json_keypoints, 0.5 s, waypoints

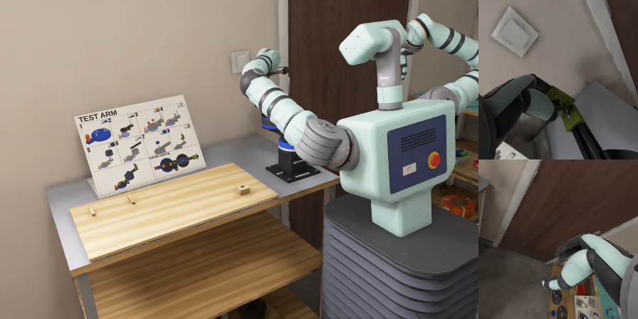R 337 -360 321, 0 1 -100, 91 -42 0, 44, tips 12 11 104, 18 68 106, 3 68 105. L 689 34 229, 6 -1 -100, -100 4 -6, 0, tips 13 -33 103, 21 -44 106, 4 -44 105. Base. Camera -696 898 692, 80 -44 -41, -50 -86 -5
{"right": {"points": [336.7, -361.1, 441.3, 308.0, -346.8, 321.3, 366.4, -374.0, 321.3], "thumb": [12.4, 10.6, 104.3], "index": [17.6, 67.8, 105.7], "middle": [3.3, 67.5, 105.5]}, "left": {"points": [682.3, 34.9, 349.2, 679.2, 34.7, 228.8, 699.2, 33.9, 230.0], "thumb": [12.9, -32.8, 103.5], "index": [20.7, -43.8, 105.8], "middle": [4.5, -44.2, 105.4]}, "base": [0.0, 0.0, 0.000]}

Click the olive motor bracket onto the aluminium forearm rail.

{"right": {"points": [339.2, -360.6, 441.0, 310.3, -346.5, 321.0, 368.8, -373.7, 321.1], "thumb": [12.5, 10.6, 104.2], "middle": [3.3, 67.5, 105.4]}, "left": {"points": [684.8, 35.5, 352.0, 681.4, 35.7, 231.6, 701.3, 35.0, 232.7], "thumb": [16.8, -59.0, 89.8], "index": [15.9, -28.9, 98.8], "middle": [3.9, -29.0, 96.6]}}
